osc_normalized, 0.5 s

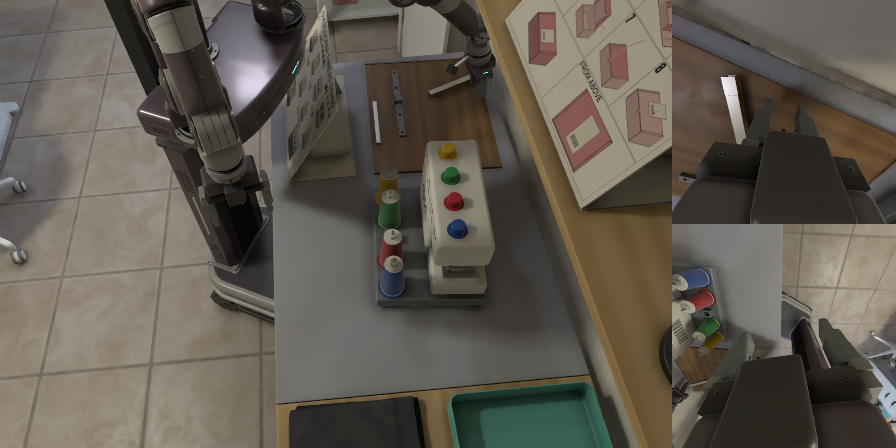R 246 -362 373, 1 0 -100, -77 -64 -1, 94. L 539 478 44, 13 11 -99, 62 -79 0, 35. Base. Camera 683 -830 1226, -25 49 -83, 92 39 -5

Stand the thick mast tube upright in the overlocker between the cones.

[0.002, 0.002, 0.000, 0.000, 0.000, 0.000, -1.00, -0.225, 0.327, 0.109, -0.066, 0.056, 0.302, 0.25, 0.000, 0.000, 0.000]
